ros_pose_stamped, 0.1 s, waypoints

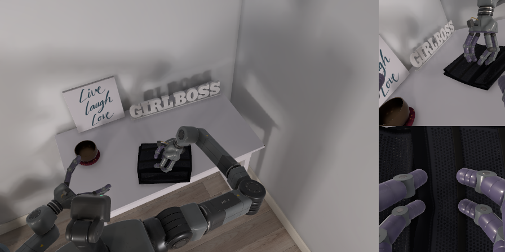R 582 -370 34, 24 49 -84, 92 -39 3, 35, tips 22 -26 176, 22 28 176, -22 32 176, -22 -33 177. L 513 -43 248, 47 -88 -7, -82 -41 -39, 151, tips 22 88 176, 22 -88 176, -22 -88 176, -22 88 176. Camera -354 -99 1468, 58 -27 -77, -44 -90 -1
right_pose: {position: {x: 0.5824, y: -0.3697, z: 0.0342}, orientation: {x: -0.797, y: -0.534, z: -0.244, w: 0.142}}
right_gripper: {position: 0.0346}
right_thumb: {thumb_x: 0.0221, thumb_y: -0.0263, thumb_z: 0.1757}
right_index: {index_x: 0.0221, index_y: 0.0275, index_z: 0.1757}
right_middle: {middle_x: -0.0221, middle_y: 0.0315, middle_z: 0.1761}
right_ring: {ring_x: -0.0221, ring_y: -0.0329, ring_z: 0.1767}
left_pose: {position: {x: 0.5128, y: -0.0433, z: 0.2480}, orientation: {x: 0.540, y: -0.493, z: 0.643, w: 0.226}}
left_gripper: {position: 0.1513}
left_thumb: {thumb_x: 0.0221, thumb_y: 0.0876, thumb_z: 0.1759}
left_index: {index_x: 0.0221, index_y: -0.0877, index_z: 0.1758}
left_middle: {middle_x: -0.0221, middle_y: -0.0877, middle_z: 0.1758}
left_ring: {ring_x: -0.0221, ring_y: 0.0877, ring_z: 0.1758}

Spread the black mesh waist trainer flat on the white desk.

right_pose: {position: {x: 0.5853, y: -0.3714, z: 0.0340}, orientation: {x: -0.787, y: -0.527, z: -0.278, w: 0.160}}
right_gripper: {position: 0.0249}
right_thumb: {thumb_x: 0.0221, thumb_y: -0.0206, thumb_z: 0.1757}
right_index: {index_x: 0.0221, index_y: 0.0221, index_z: 0.1757}
right_middle: {middle_x: -0.0221, middle_y: 0.0222, middle_z: 0.1758}
right_ring: {ring_x: -0.0221, ring_y: -0.0321, ring_z: 0.1757}
left_pose: {position: {x: 0.5131, y: -0.0432, z: 0.2480}, orientation: {x: 0.540, y: -0.493, z: 0.643, w: 0.226}}
